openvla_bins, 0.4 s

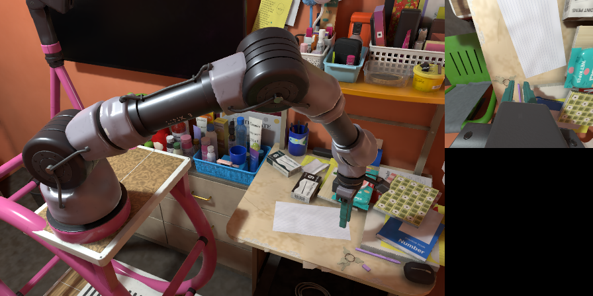R 348 205 976, 10 84 53, 61 -47 63, 19. Camera 838, -4 -82 -57

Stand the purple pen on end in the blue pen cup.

148 159 131 124 104 110 61
